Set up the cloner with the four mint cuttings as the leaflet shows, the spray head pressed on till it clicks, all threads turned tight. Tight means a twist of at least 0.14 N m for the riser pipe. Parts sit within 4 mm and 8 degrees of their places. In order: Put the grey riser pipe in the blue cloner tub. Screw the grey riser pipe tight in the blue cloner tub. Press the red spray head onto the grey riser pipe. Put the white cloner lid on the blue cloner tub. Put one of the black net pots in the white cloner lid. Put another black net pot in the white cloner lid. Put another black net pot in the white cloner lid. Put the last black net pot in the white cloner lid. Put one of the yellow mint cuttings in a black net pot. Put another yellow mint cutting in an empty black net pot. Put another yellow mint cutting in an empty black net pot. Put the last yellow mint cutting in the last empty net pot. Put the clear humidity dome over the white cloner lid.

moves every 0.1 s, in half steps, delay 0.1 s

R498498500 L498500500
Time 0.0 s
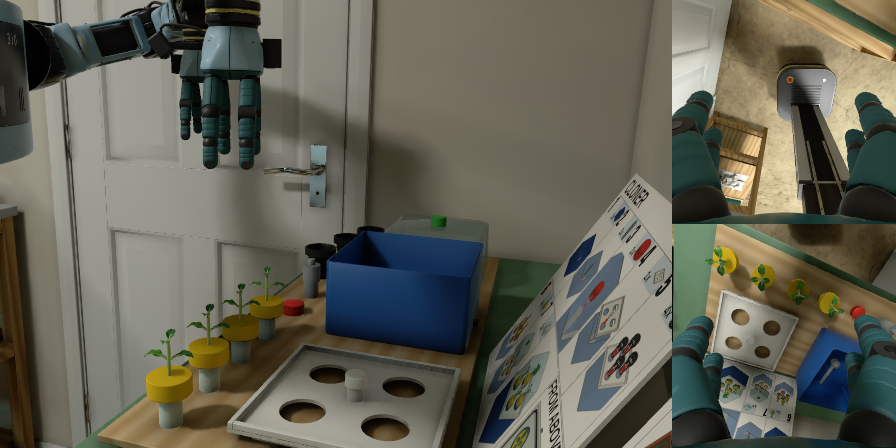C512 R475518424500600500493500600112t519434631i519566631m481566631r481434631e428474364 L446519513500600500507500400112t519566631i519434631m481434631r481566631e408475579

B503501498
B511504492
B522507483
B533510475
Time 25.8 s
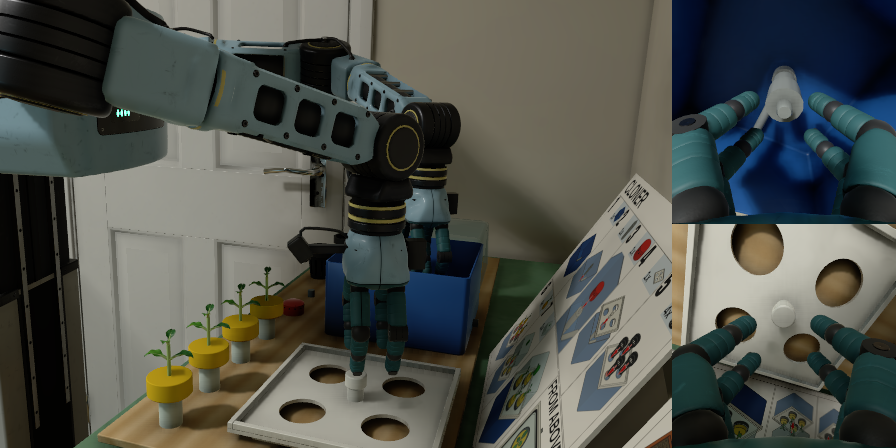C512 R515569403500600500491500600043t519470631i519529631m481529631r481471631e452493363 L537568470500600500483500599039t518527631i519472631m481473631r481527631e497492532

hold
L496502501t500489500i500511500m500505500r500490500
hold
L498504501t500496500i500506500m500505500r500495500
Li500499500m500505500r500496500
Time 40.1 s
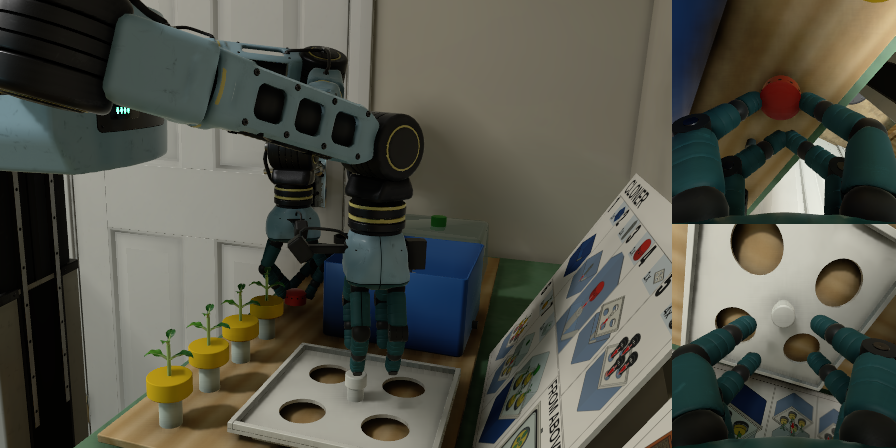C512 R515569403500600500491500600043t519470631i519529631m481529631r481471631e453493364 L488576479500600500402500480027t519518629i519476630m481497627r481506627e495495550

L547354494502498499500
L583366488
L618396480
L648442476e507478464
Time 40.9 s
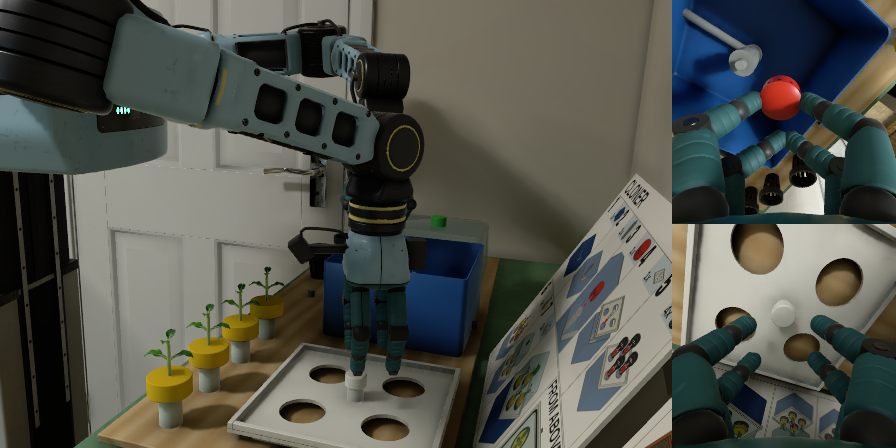C512 R515569403500600500491500600043t519470631i519529631m481529631r481471631e453493364 L519551474499600501402499479027t519518629i519476630m481497627r481506627e495484546

L549536496
L521526499
hold
L503506501
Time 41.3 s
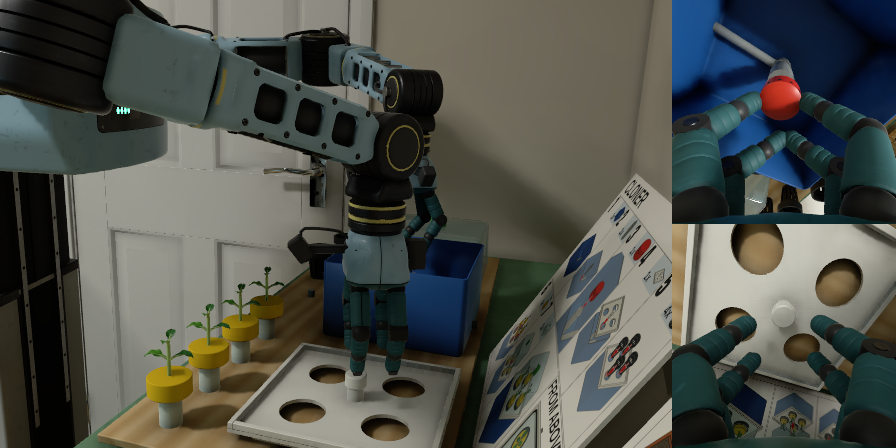C512 R515569403500600500491500600043t519470631i519529631m481529631r481471631e453493364 L530556473499600501402499479027t519518629i519476630m481497627r481506627e496487540

hold
hold
hold
L494506502
L494510502
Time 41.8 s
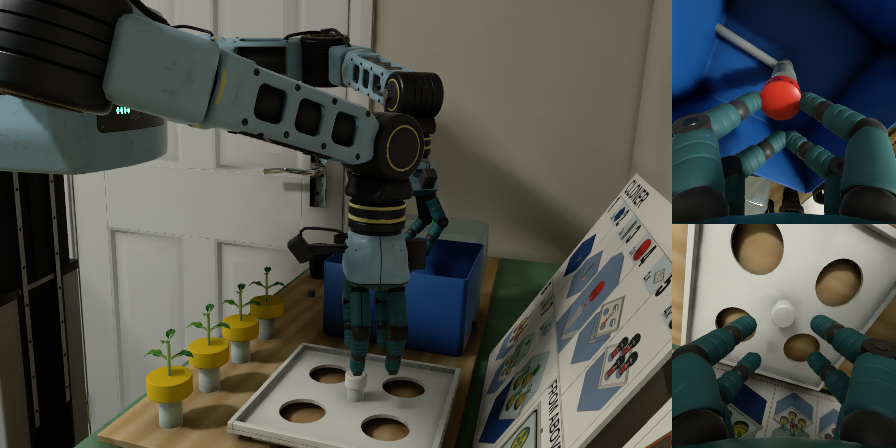C512 R515569403500600500491500600043t519470631i519529631m481529631r481471631e453493364 L531557473500600500402500479027t519518629i519476630m481497627r481506627e497488540

L494514502
L496514501
L496514501
L498512501
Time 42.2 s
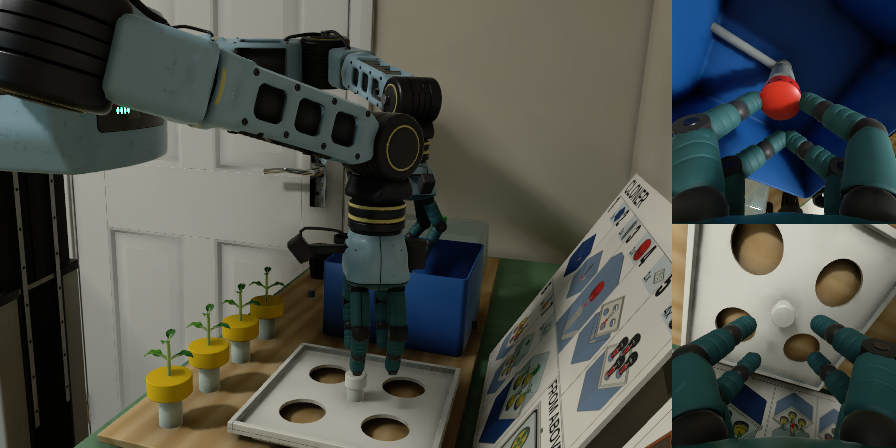C512 R515569403500600500491500600043t519470631i519529631m481529631r481471631e453493364 L530559473500600501402500479027t519518629i519476630m481497627r481506627e497489540

L498510501
L498508501
hold
hold
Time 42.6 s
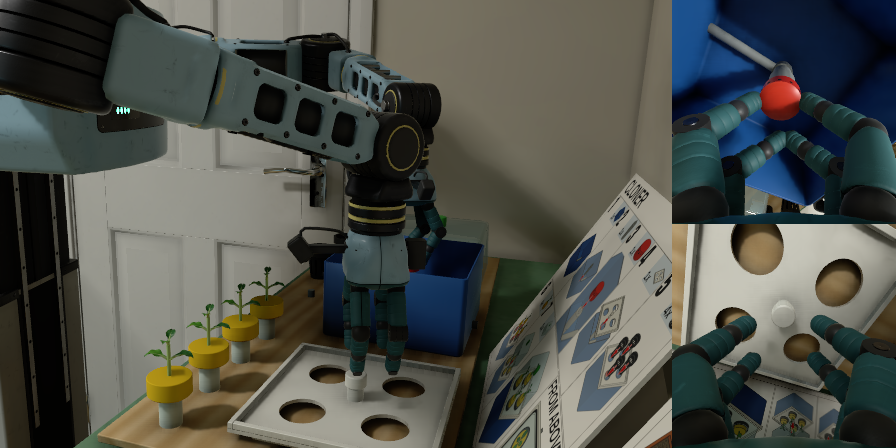C512 R515569403500600500491500600043t519470631i519529631m481529631r481471631e453493364 L530561472500600500402500479027t519518629i519476630m481497627r481506627e497490540

hold
L497508503
L497512503
L497518503
L497522503
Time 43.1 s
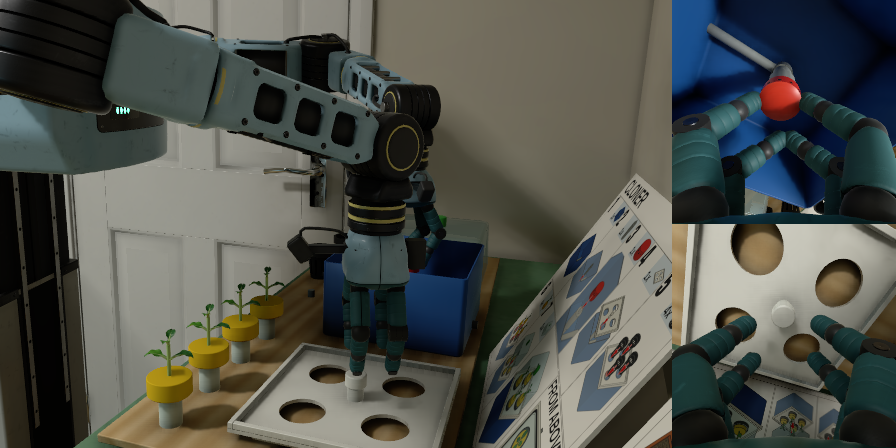C512 R515569403500600500491500600043t519470631i519529631m481529631r481471631e453493364 L530562473500600500402500479027t519518629i519476630m481497627r481506627e497490540

L499524503t500476489i500541477
L499524503
hold
hold
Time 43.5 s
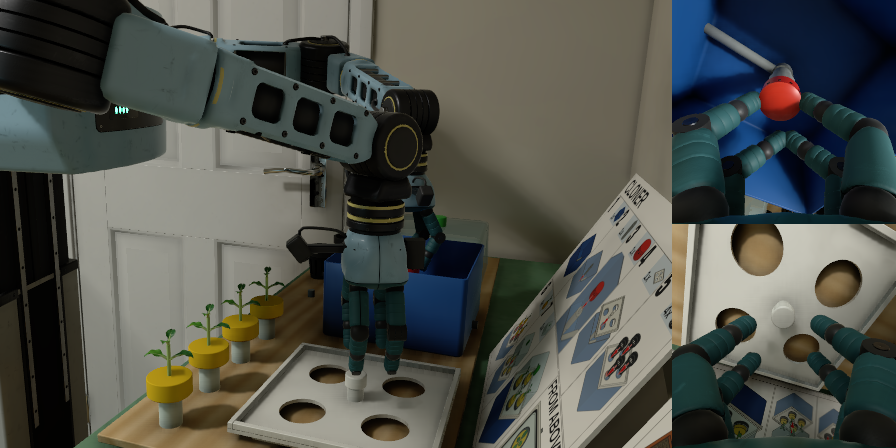C512 R515569403500600500491500600043t519470631i519529631m481529631r481471631e453493364 L530564473501600500402501479027t519518629i519476630m481497627r481506627e497491540

L497508503501500502500
L499502503
L498498501
L498496501
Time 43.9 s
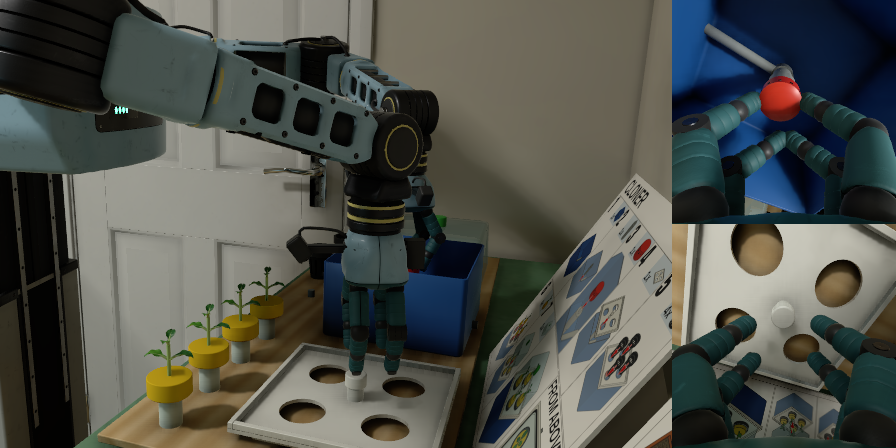C512 R515569403500600500491500600043t519470631i519529631m481529631r481471631e453493364 L530564473501600499402501479027t519518629i519476630m481497627r481506627e497491540

hold
hold
L496496501
hold
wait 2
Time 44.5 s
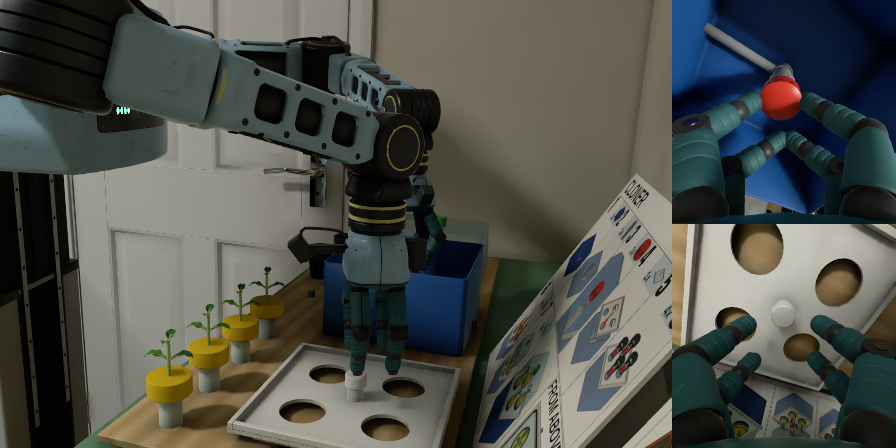C512 R515569403500600500491500600043t519470631i519529631m481529631r481471631e453493364 L530563473500600500402500479027t519519630i519476630m481497627r481506627e497491540

R498512501t500505500i500494500m500494500r500506500 L497498503t500487495i500523491m500515491r500484491
R501526502 Lt500499500i500499500m500501500r500501500
R501538502t500505500 L497482503t500502500i500498500m500498500r500502500
R501538502t500505500i500494500m500494500r500506500 L497460510t500504500i500496500m500496500r500504500
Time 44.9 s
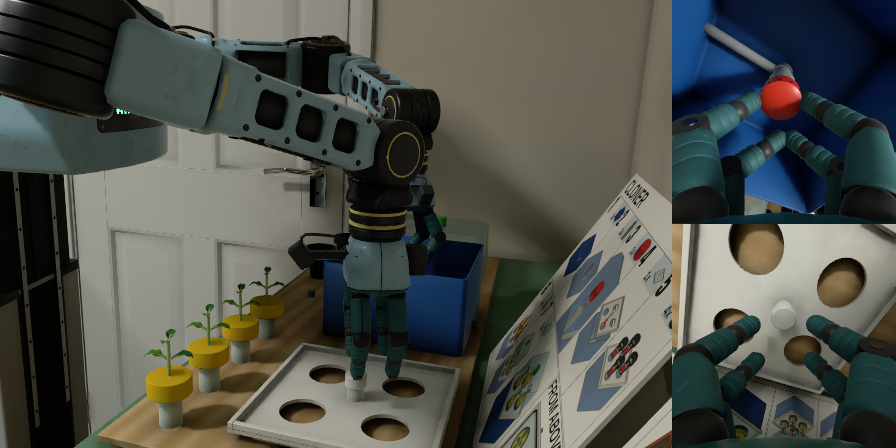C512 R515571403500600500492500600035t519474631i519525631m481525631r481475631e453493364 L530563473500600500402500479030t519520630i519474630m481496628r481508628e497491540

R499528503t500505500i500494500m500494500r500506500 L497434539500496500500t500511500i500491500m500483501r500516501
R498516501t500505500i500494500m500494500r500506500 L493420579500490500500t500522501i500479500m500468503r500529503
Rt500506500i500494500m500494500r500506500 L491430620500478500500t500517501i500484501m500469503r500528503
Rt500505500i500494500m500494500r500506500 L487448653500466500500i500493501r500520502
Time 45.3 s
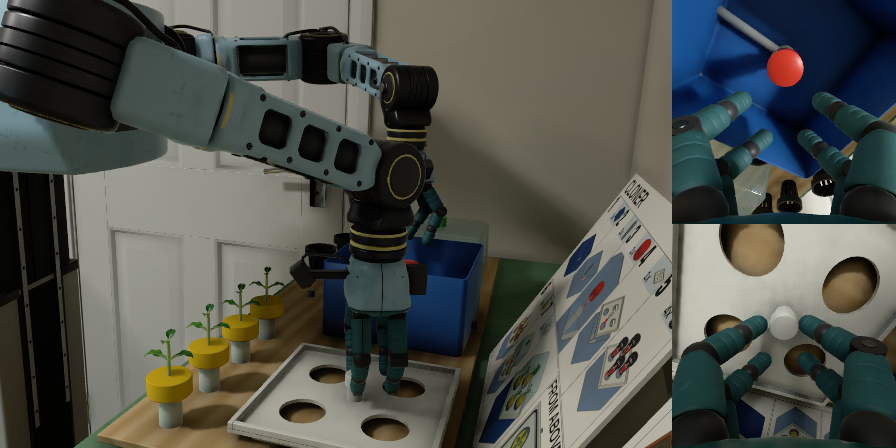C512 R516576403500600500491500600023t519480631i519519631m481519631r481481631e454495365 L530553479501600500403500476057t519535631i519462631m481476630r481526630e496487545

Rt500505500i500499500m500494500r500506500 L485470672501456502500t500503500m500488500e444482638
Rt500500499m500494500r500506500 L484486679501450502500i500502500r500505500
Rt500500499m500494500r500506500 L484498681501446502500m500497500
Rm500494500r500506500 L484506679501444502500
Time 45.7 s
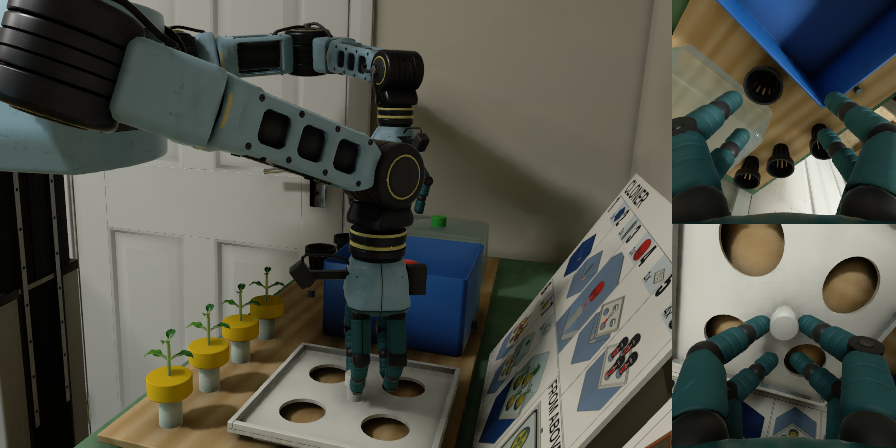C512 R516576403500600500491500600021t519482631i519519632m481512631r481488631e454496365 L528548506501600499411501454067t519541631i519458631m481460631r481540631e487483568

Rm500494500r500506500 L482516682503444503500
Rm500494500r500506500 L484522679503444503500
Rt500506498i500490496m500493496r500507496 L483534677503448501500
Rt500511496i500481493m500485492r500515492 L484546668503456501500
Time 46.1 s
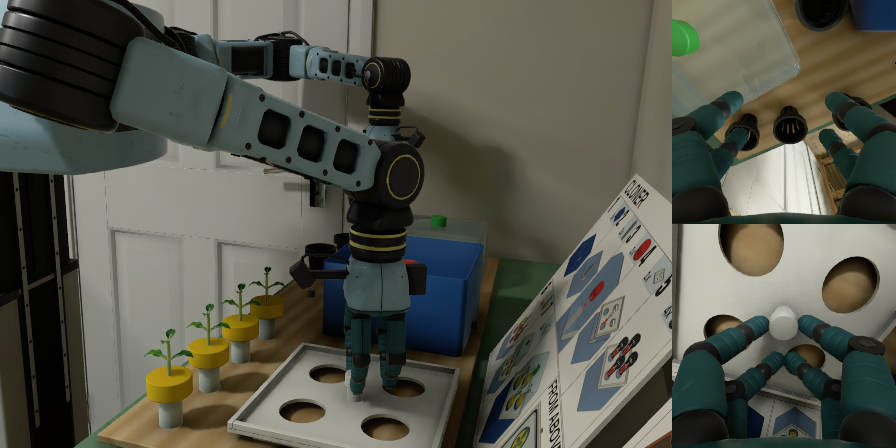C512 R516576403500600500491500600021t519481631i519519632m481507632r481493632e454496365 L525550534500600499429500430066t519541631i519459631m481459631r481541631e472486586

Rt500515494i500475489m500480487r500520487 L484560643503468501500
L488568612503480501500
Rt500515495 L491564573
Rt500515494 L495552540502494499500
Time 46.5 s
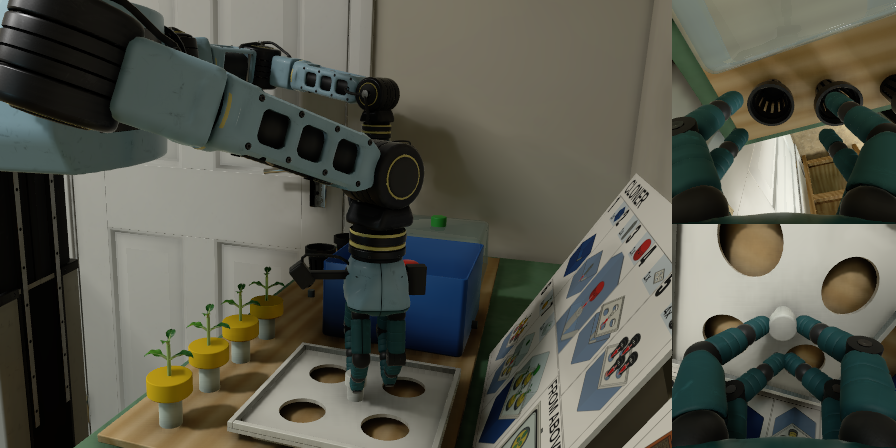C512 R516576403500600500491500600017t519482630i519516631m481505630r481495630e454496365 L523560556500600499442499418066t519541631i519459631m481459631r481541631e459490595

L496532518
R497496499
R497488499
R498476501
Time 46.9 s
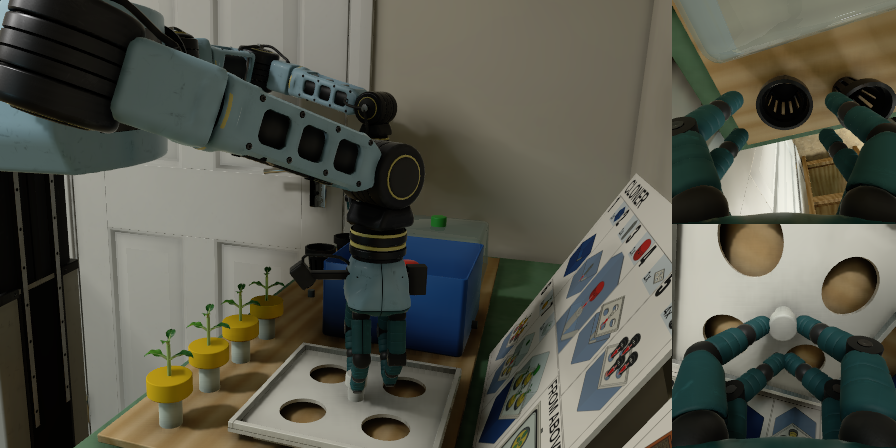C512 R516576403500600500491500600017t519483630i519516631m481505630r481495630e454496365 L523565560500600500444500417066t519541631i519459631m481459631r481541631e457492596

R499452503
R500428506
R505396521
R511374543
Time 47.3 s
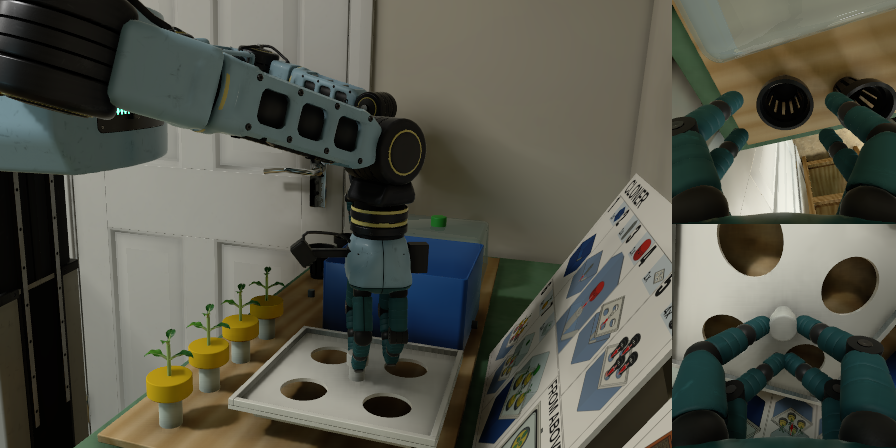C512 R516568404500600500492500600017t519483630i519516631m481505630r481495630e453494364 L523565560500600500444500417066t519541631i519459631m481459631r481541631e457492596

R522368575500502500500
R532376605e556448559
R542398634
R546424651501502502500
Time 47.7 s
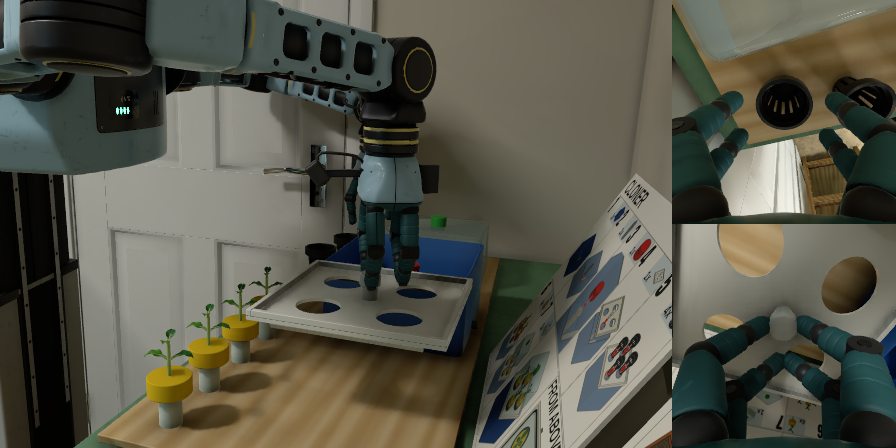C512 R520548416501600500492500600017t519483630i519516631m481505630r481495630e457486368 L523565560500600500444500417066t519541631i519459631m481459631r481541631e457492596

R550448663
R549466667
R550482669502502499500
R549494665501502497500
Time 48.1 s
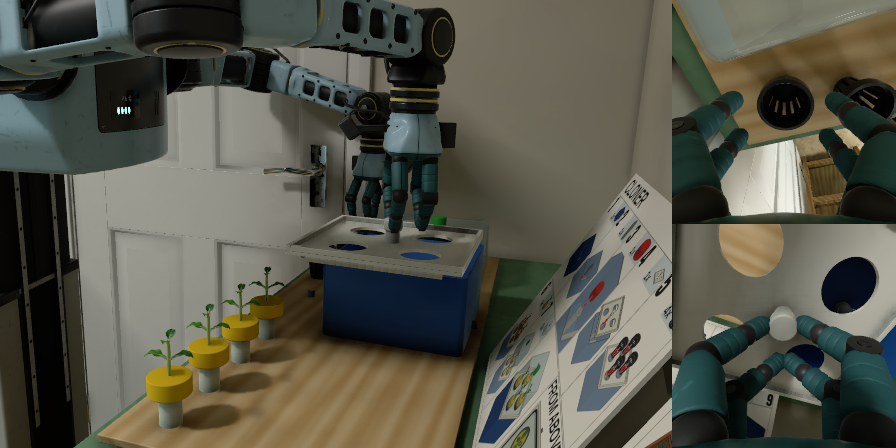C512 R528540442499600500493500600017t519483630i519516631m481505630r481495630e470482387 L523566560500600500444500417066t519541631i519459631m481459631r481541631e457492596

R542510646
R535522619
R523530579
R513532544
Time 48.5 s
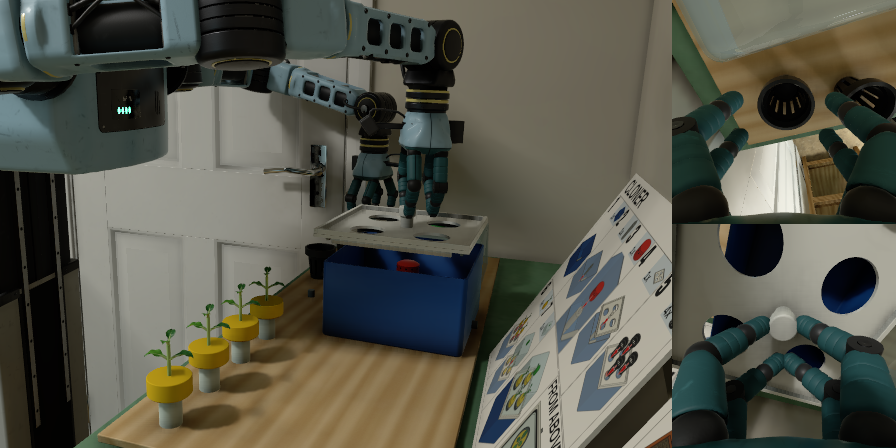C512 R535541465499600500494500600017t519483630i519516631m481505630r481495630e477484412 L523566560500600500444500417066t519541631i519459631m481459631r481541631e457492596

R504524518
hold
R497504499 L497498497
hold
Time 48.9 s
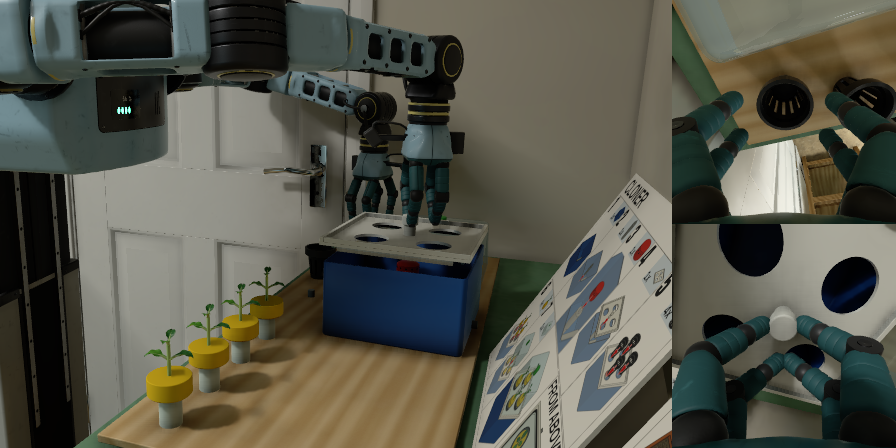C512 R536545469500600500494500600017t519483630i519516631m481505630r481495630e478487419 L523565560500600500444500417066t519541631i519459631m481459631r481541631e457492596

hold
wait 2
R496498495 L497498497
R495498493
L497498497
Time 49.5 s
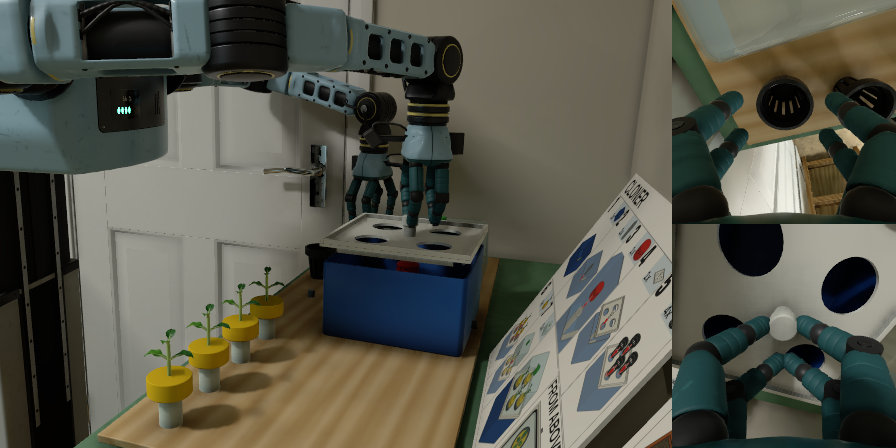C512 R537545469500600500494500600017t519483630i519516631m481505630r481495630e478487419 L523565560500600500444500417066t519541631i519459631m481459631r481541631e457492596

hold
hold
hold
R495502498
R495508498
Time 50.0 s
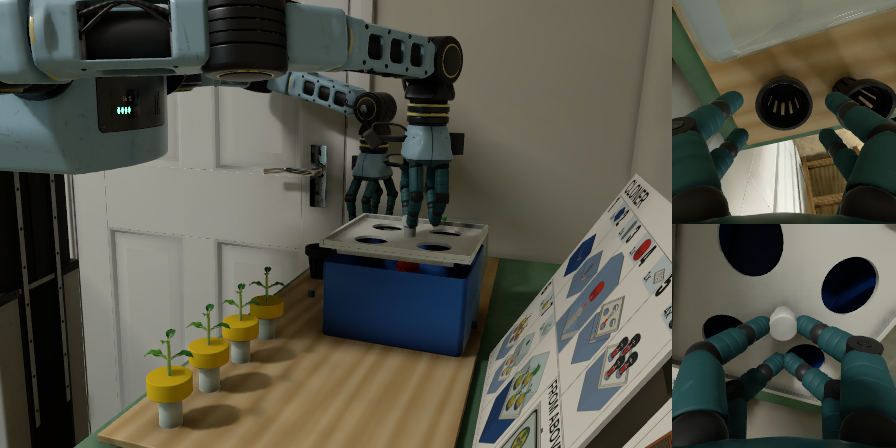C512 R536545468500600500494500600017t519483630i519516631m481505630r481495630e478487418 L523566560500600500444500417066t519541631i519459631m481459631r481541631e457492596

R495516498
R495520498
R497520497
R497518499
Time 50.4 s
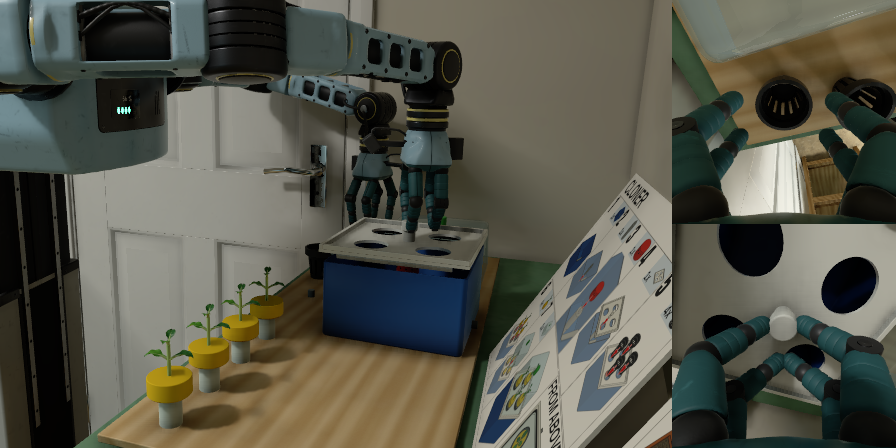C512 R536548468500600500494500600017t519483630i519516631m481505630r481495630e478488418 L523565560500600500444500417066t519541631i519459631m481459631r481541631e457492596

R497512499
hold
R495502498
hold
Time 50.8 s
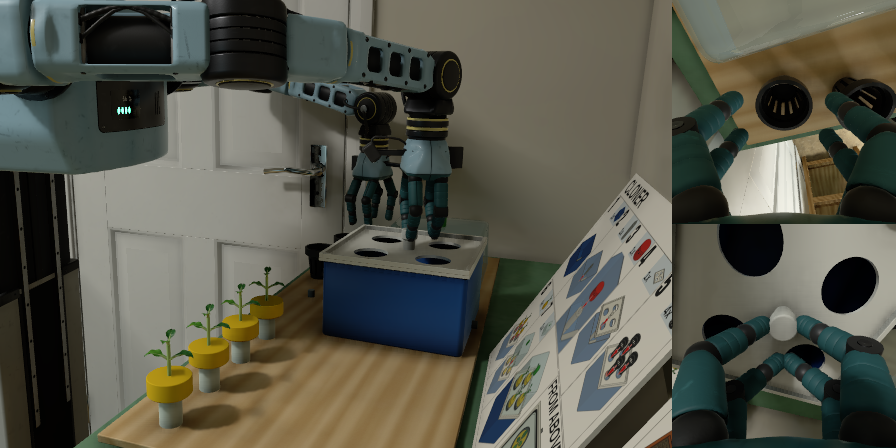C512 R536550468500600500494500600017t519483630i519516631m481505630r481495630e478489418 L523566560500600500444500417066t519541631i519459631m481459631r481541631e457492596

hold
hold
Rt500511496i500483493m500485492r500515492 L497510499t500495500i500505500m500505500r500495500
R497496499t500504499i500494498m500495498r500505498 L499522498
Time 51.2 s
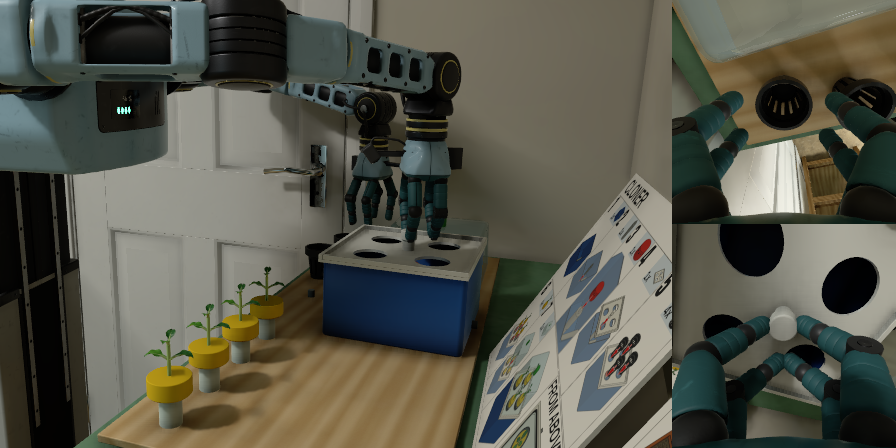C512 R536551468500600500494500600017t519483630i519516631m481505630r481495630e478489418 L523566560500600500444500417066t519541631i519459631m481459631r481541631e457492596

R497492499t500499500i500501500m500501500r500499500 L499532498t500495500m500505500
R497488499t500497500i500503500m500503500r500497500 L497532497t500495500i500505500m500505500r500495500
R497476497t500495500i500505500m500505500r500495500 L497524497t500495500i500505500m500505500r500495500
R491464493t500482500i500517499m500523500r500477500 L497514499t500495500i500505500m500505500r500495500
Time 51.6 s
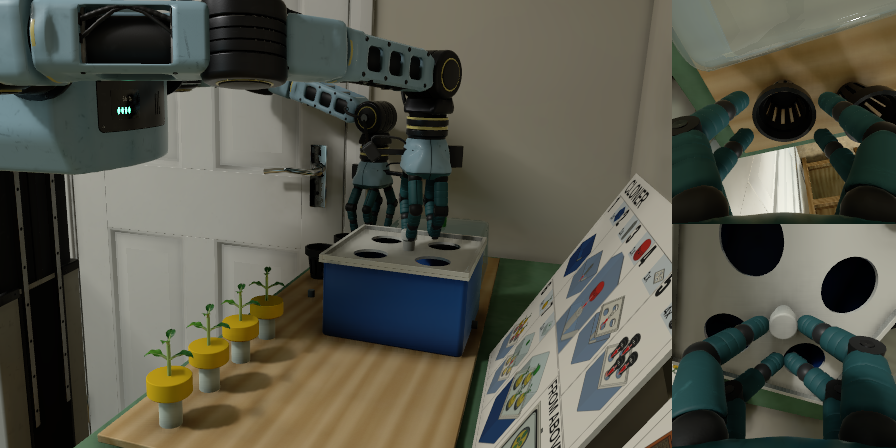C512 R536550468500600500494500600022t519480631i519519631m481508630r481492630e478489418 L523570559500600500444500417054t519535631i519464631m481465631r481535631e458493595

R469458473500496500500t500481501i500518500m500527501r500473501 L497506499t500495500i500505500m500505500r500495500
R443460446500490500500t500488500i500513499 Lt500495500i500505500m500505500r500495500
R415468413500480500500t500497500i500506500m500513500r500487500 Lt500495500i500505500m500505500r500495500
R393478393501466502500 L497496497t500499500i500505500m500501500r500495500e506494500
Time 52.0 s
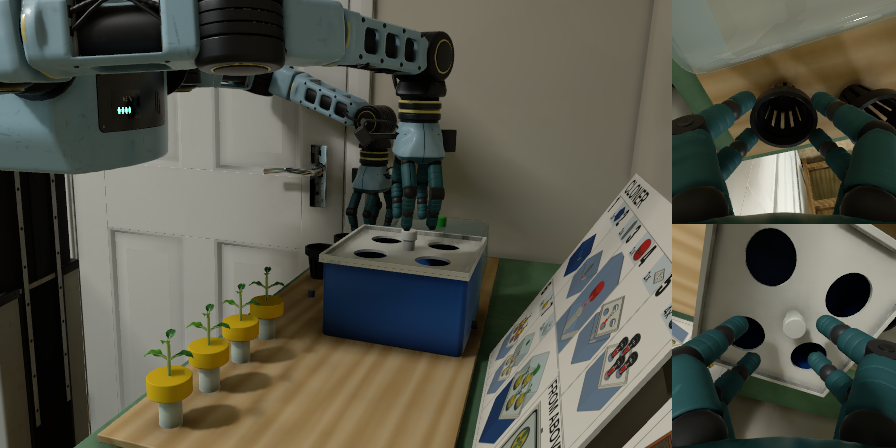C512 R532544464501600500491500600056t519463631i519535631m481532631r481468631e477485411 L523572560500600500444500417044t519529631i519469631m481469631r481530631e459493595

R381486382499450503500 L497488497t500497499i500505499m500505499r500495499e504492499
R376492380499438503500 L497474497t500493498i500512497m500512497r500489497
R377496382499432503500 L498444494t500489497i500517495m500518495r500483495
R377500382499428504500 L501414485i500517496
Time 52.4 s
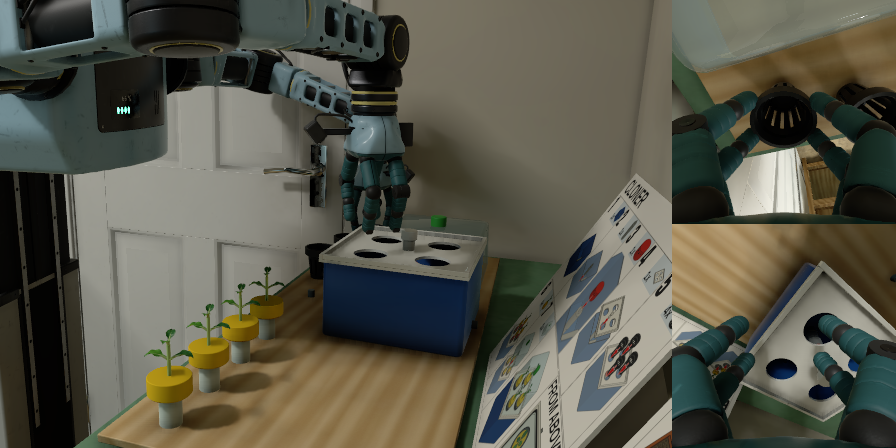C512 R514541445502600500465500594056t519464631i519536631m481535631r481465631e470482386 L523570559500600500444500417040t519528631i519471631m481471631r481528631e459492595

R377502384499426504500 L509386459500498500500i500516496
R377504382498424505500e384508390 L516370429500494500500m500515497r500484496
R377508382497424503500e370512399 L525376396501490502500
R379514381497426503500e357516410 L531392371501488502500
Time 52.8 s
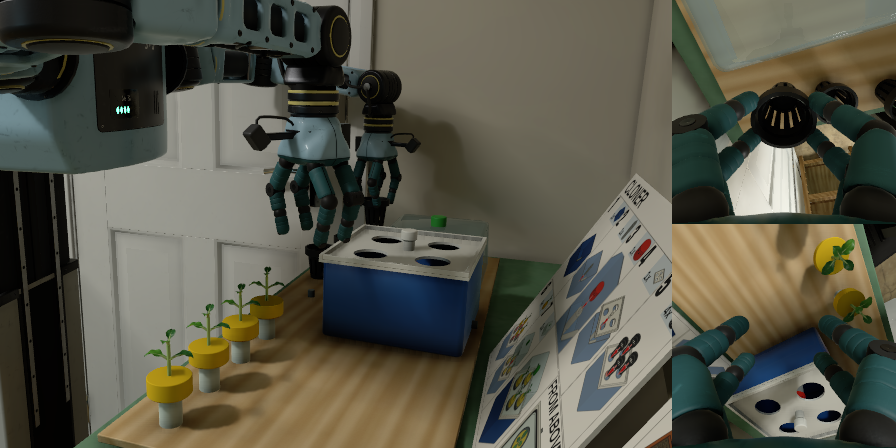C512 R498541429501600501435500576056t519464631i519536631m481535631r481465631e454483365 L525555554501600499445500417039t519527630i519472631m481472630r481528631e459489595

R379524383499426503500 L535418350501486502500
R380532385499430503500 L537438337500484500500e601456406
R384548390499438503500 L539456330500482500500
R391564398499450503500 L540470328499482498500
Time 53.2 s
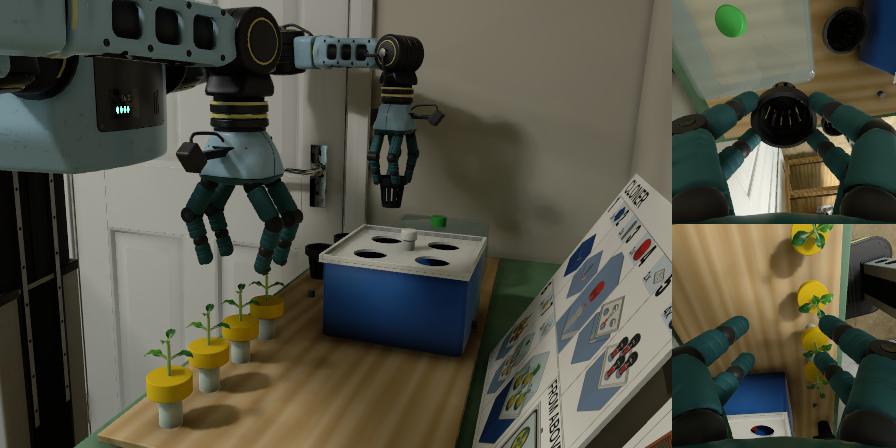C512 R479545410501600501410501544056t519464631i519536631m481535631r481465631e429486351 L531540533499600500451500413039t519527630i519472631m481472631r481528631e474483584

R411578419499466503500 L540482328499482498500
R433582441497480503500 L542490327499482498500
R459572466497490503500 L542498327499484498500
R478554484 L541506331499486498500
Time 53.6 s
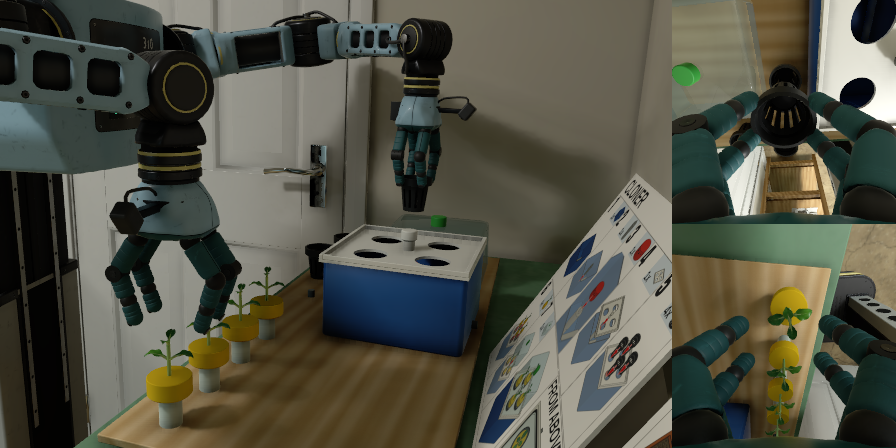C512 R464557395500600501402500522056t519464631i519536631m481535631r481465631e405492348 L539536502499600501461501408039t519527630i519472631m481472631r481528631e489479563

R490532495 L535522350497490499500
L529538376497494497500
L517554420
L509566459
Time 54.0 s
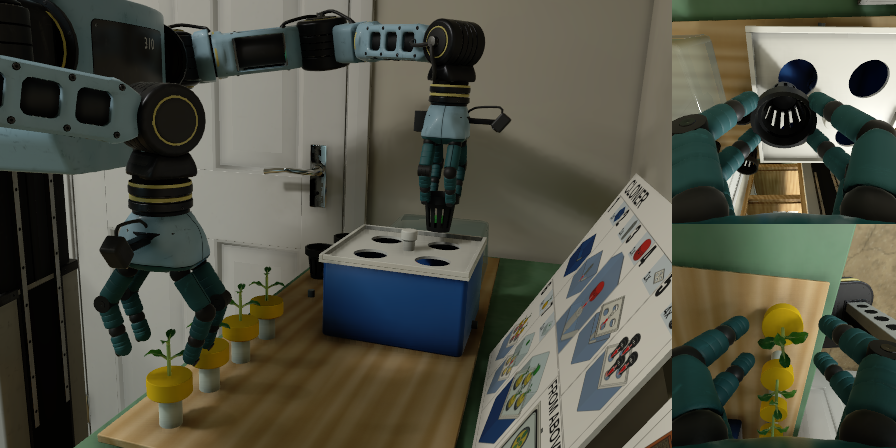C512 R462563393499600500402499521056t519464631i519536631m481535631r481465631e402493348 L545540478499600501466500406039t519527630i519472631m481472631r481528631e496481539

L502568487
R499498503 L500566500
L499552503
L499540503
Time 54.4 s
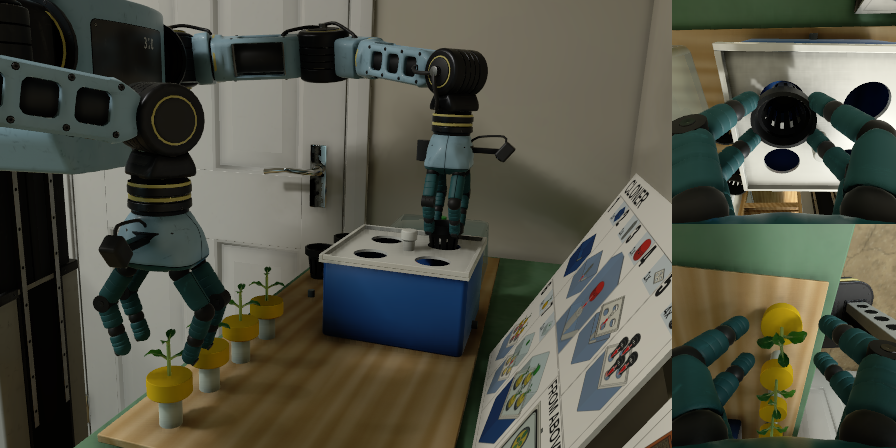C512 R462563393500600500402500521056t519464631i519536631m481535631r481465631e402493348 L546549475500600500467500406039t519527630i519472631m481472631r481528631e497486533

hold
hold
hold
hold
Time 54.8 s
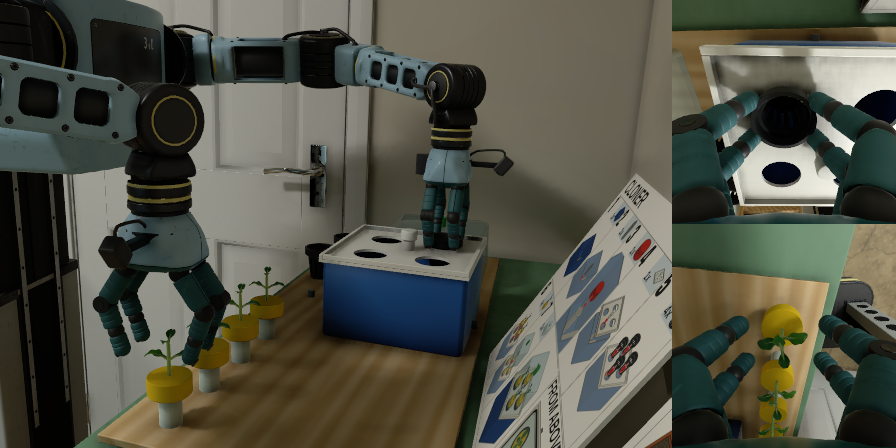C512 R462563393500600500402500521056t519464631i519536631m481535631r481465631e402493348 L546554474500600500467500406038t519527630i519472631m481472631r481528631e497488533

L499500503
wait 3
R500498506 L498500505
R501498508 L498500507
hold
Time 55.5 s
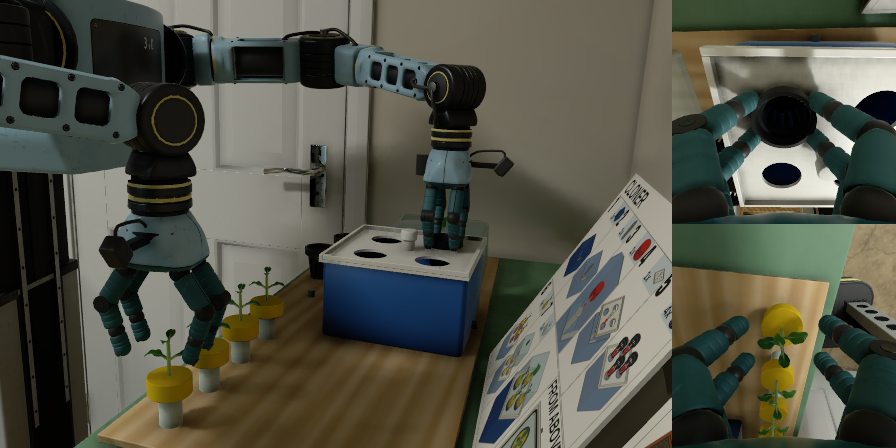C512 R462563393500600500402500521056t519464631i519536631m481535631r481465631e402493348 L546554475500600500467500406038t519527630i519472631m481472631r481528631e497489533

hold
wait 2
L497496503t500494499i500511497m500511497r500489497
Lt500498500i500503500m500503500r500497500
L499494503t500501500i500499500m500499500r500501500
